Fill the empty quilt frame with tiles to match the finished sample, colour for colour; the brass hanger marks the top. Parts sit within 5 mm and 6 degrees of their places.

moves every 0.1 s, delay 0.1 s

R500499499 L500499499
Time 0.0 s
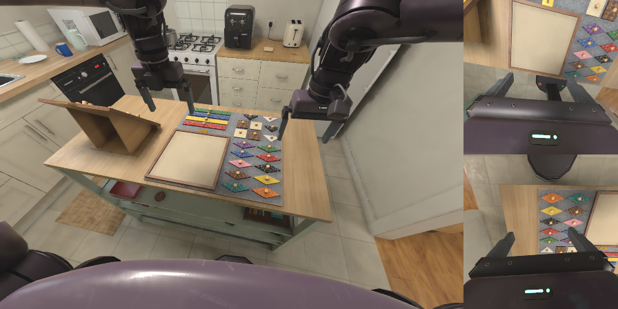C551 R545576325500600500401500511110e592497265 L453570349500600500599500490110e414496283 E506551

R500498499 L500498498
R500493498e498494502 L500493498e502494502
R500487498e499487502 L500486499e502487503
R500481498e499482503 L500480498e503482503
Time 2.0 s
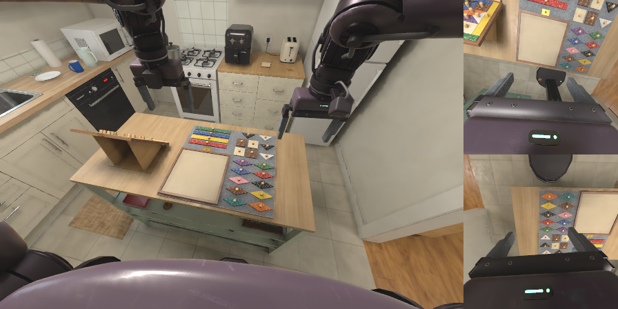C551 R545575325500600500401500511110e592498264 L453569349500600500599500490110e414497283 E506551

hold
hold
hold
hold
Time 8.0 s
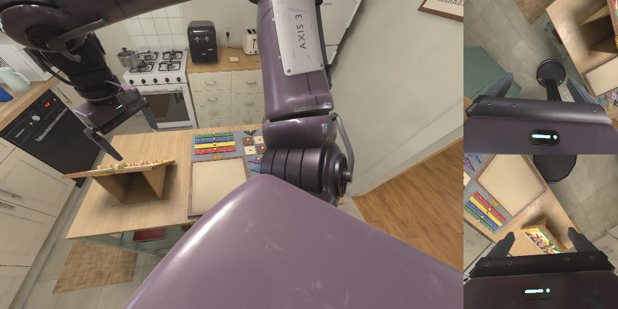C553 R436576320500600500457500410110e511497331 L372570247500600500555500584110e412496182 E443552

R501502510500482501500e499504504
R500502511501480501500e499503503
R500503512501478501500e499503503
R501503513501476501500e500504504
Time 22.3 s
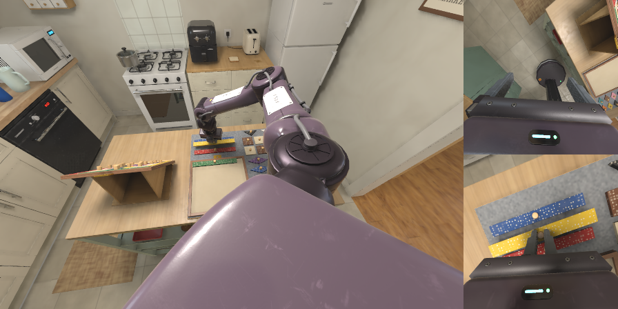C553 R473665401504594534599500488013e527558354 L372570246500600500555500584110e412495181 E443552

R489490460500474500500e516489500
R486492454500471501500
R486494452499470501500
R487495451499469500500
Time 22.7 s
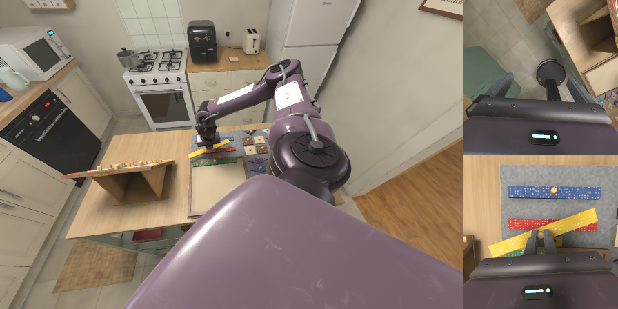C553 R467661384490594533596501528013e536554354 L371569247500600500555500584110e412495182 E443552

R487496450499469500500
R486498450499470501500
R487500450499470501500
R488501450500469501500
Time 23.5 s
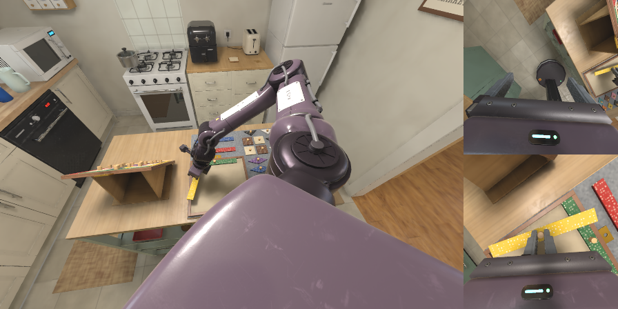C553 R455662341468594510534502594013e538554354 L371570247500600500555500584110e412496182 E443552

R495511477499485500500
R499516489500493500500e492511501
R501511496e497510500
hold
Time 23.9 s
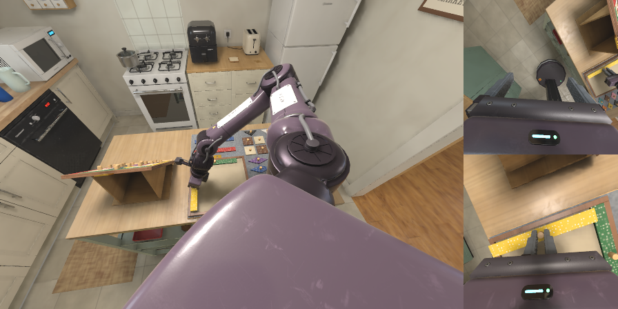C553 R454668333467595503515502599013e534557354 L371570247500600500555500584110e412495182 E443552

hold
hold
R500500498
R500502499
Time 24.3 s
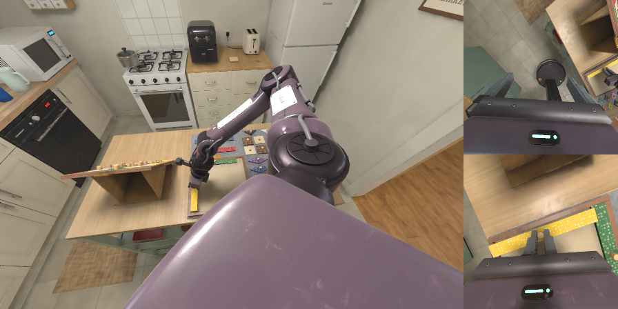C553 R453668333467594503515502599013e534558354 L371569247500600500555500584110e412495182 E443552

R500504499
R501504499
R501503501
R501502502
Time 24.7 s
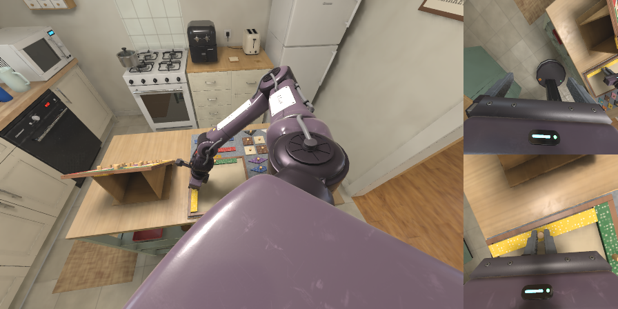C553 R453670333467594503515502599013e533558354 L371569247500600500555500584110e412495182 E443552

R500502501
R500502499501500501500
R499502499502500501500
R498502498502500500500
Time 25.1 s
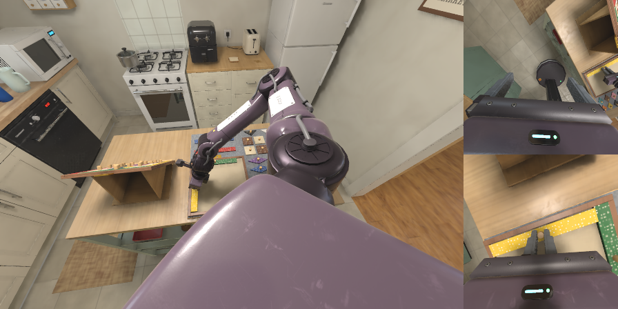C553 R453671334466594504515502599013e533559354 L371569247500600500555500584110e412495182 E443552

hold
hold
hold
hold
R500499498501500501520
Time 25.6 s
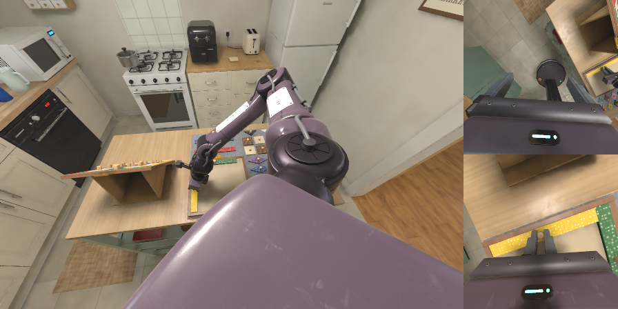C553 R452672333467594505515500599013e531559354 L371569247500600500555500584110e412495182 E443552

hold
R500500498500500500500
R500500499
hold
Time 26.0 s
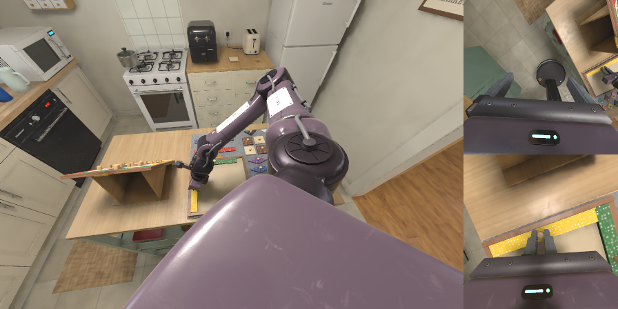C553 R452672333466594505515500599014e531559354 L371569247500600500555500584110e412495182 E443552

R501499499
hold
hold
R501489499500503499500
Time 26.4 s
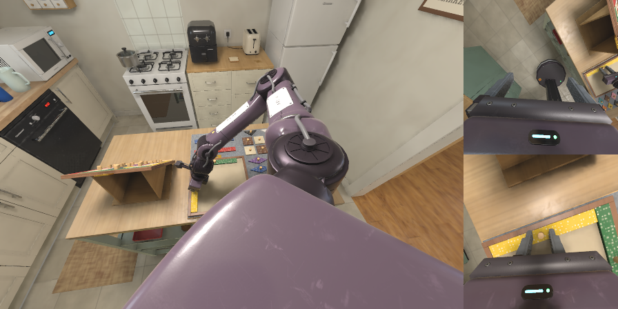C553 R452672333466594505515500599033e531559354 L371569247500600500555500584110e412495182 E443552

R502479502500506499500
R505481519500509498500
R510488537499513497500
R512492551499515497500
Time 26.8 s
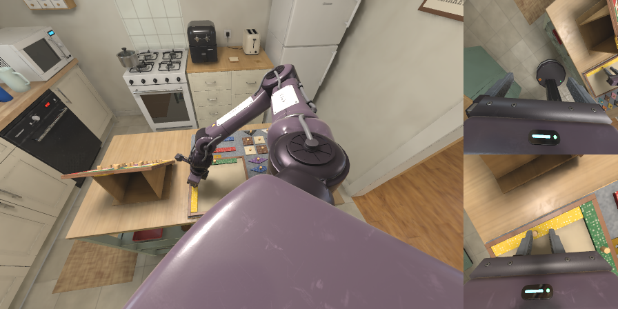C553 R454665339469595508526500597033e535557354 L371569247500600500555500584110e412496182 E443552

R514494559499515497500
R515495563498515497500e505493500
R516497562498515497500
R515499562499516497500
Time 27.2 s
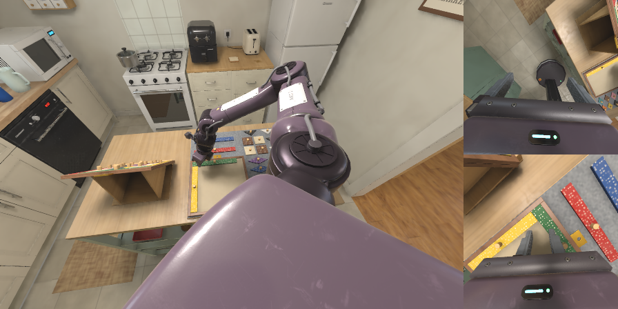C553 R460663366476596512548501588033e540555353 L371569247500600500555500584110e412496182 E443552

R515501561499516496500
R515503560499515497500
R515505559498515497500
R513506553498515498500
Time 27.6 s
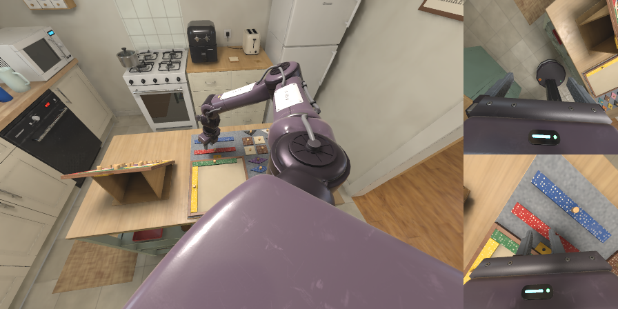C553 R467664393484598514567500574033e536555354 L371570247500600500555500584110e412496182 E443552

R511507544499514498500
R509506531500510498500
R506504520500506499500
R503501509
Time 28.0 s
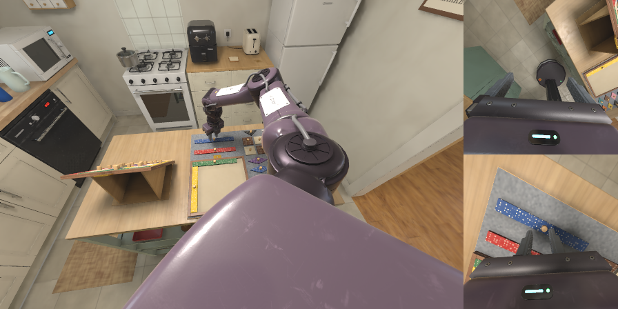C553 R471668411489598514580500561033e525559354 L371570246500600500555500584110e412495181 E443552

hold
hold
hold
R501508499
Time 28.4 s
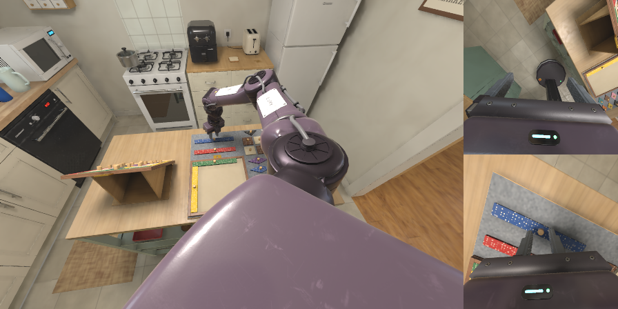C553 R471668413490598514580500560033e522561354 L372569246500600500555500584110e412495181 E443552

R501516499500500500476
R501513498
R500505498
hold
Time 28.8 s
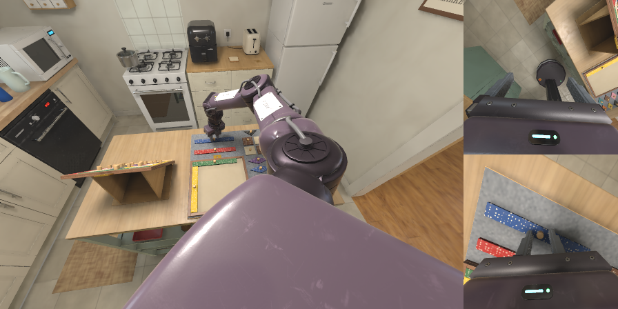C553 R472673413490599514580500560033e520564353 L371570246500600500555500584110e412495181 E443552

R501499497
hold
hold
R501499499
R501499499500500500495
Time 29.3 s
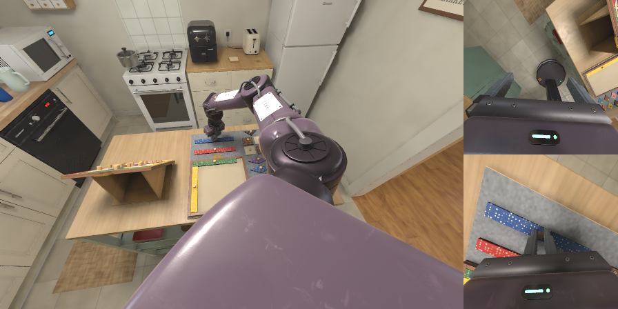C553 R471674413489598514580500560013e520564354 L371569246500600500555500584110e412495181 E443552

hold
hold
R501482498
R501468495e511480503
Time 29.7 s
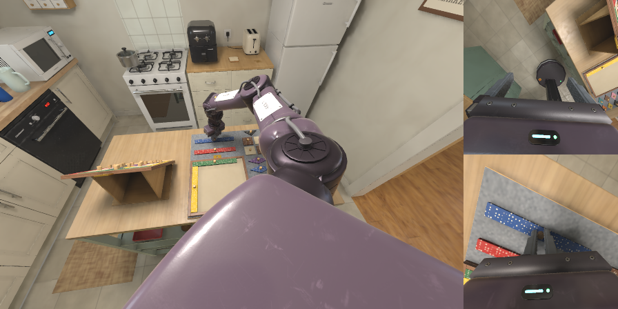C553 R472673413490599514580500560013e520564353 L372570246500600500555500584110e412495181 E443552

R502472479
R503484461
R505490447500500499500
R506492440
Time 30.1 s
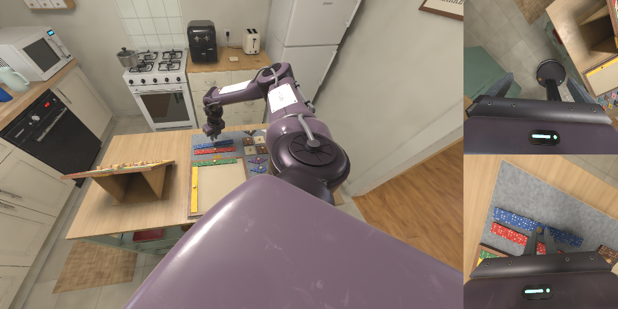C553 R472663401490598514580500560011e531556354 L372570246500600500555500584110e412496181 E443552

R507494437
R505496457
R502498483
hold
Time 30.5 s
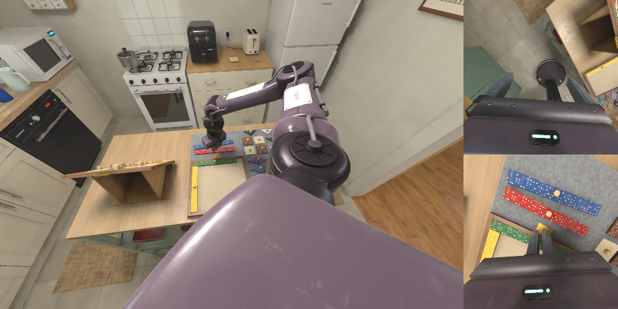C553 R475661381490598515580499560006e543554353 L371569247500600500555500584110e412496182 E443552

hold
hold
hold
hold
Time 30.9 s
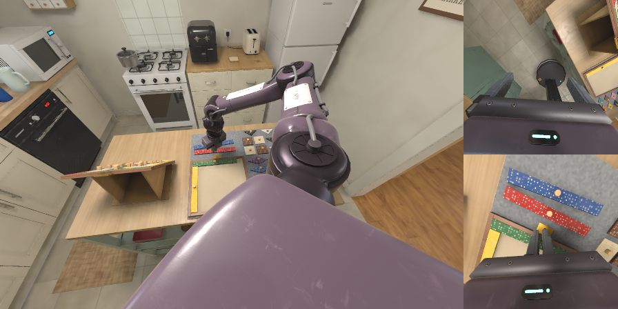C553 R475661381490599514580499560006e543554352 L371570247500600500555500584110e412496181 E443552

R498499517501500500526
R495500538
R493507545500500501500
R494513542
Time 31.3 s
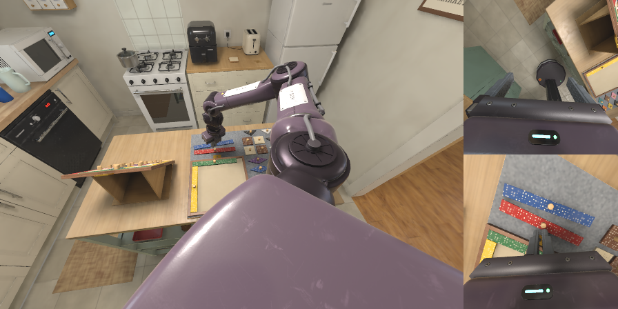C553 R473662392490598514580499560006e539555354 L371569247500600500555500584110e412496182 E443552

R497512530501500500500
R498508516
R500503505
hold
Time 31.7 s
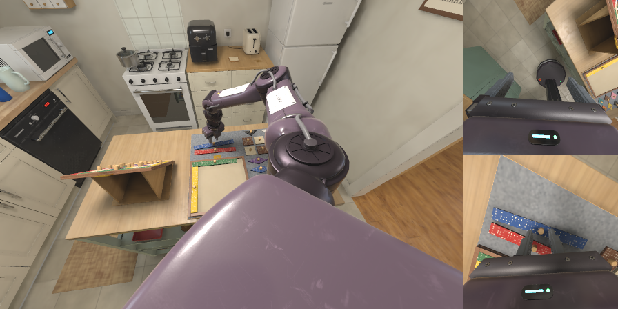C553 R472667403490598515580499559032e530558354 L372570246500600500555500584110e412495181 E443552

hold
hold
R500505499
R500509499
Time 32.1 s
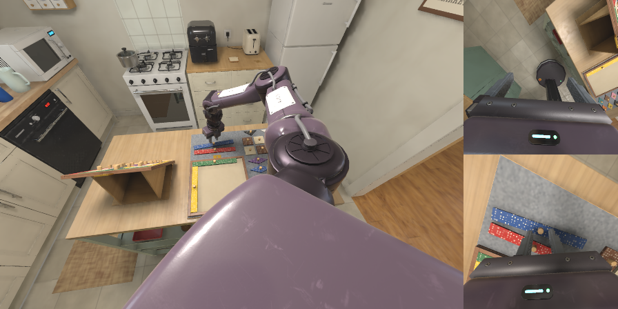C553 R472667404490598515580499559032e530558354 L371569247500600500555500584110e412496181 E443552

R500511499
R500510499500500501500
R501508498
R501504498
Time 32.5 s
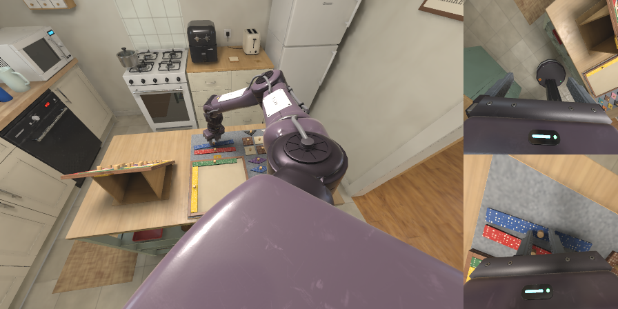C553 R472673404489598514580500559032e528561354 L371570246500600500555500584110e412496181 E443552

hold
hold
R500499499500500500476
hold
hold
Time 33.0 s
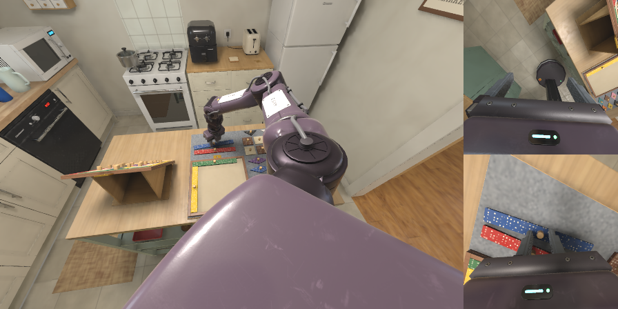C553 R472674404489598515580500559032e527562354 L371570246500600500555500584110e412496181 E443552

hold
hold
hold
hold
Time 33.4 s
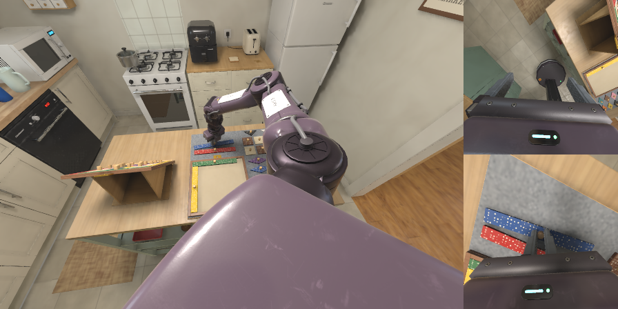C553 R472674404489598514580500559013e527562354 L371570246500600500555500584110e412496181 E443552

hold
R500482498
R501468495
R503472481500501500500
R504484465
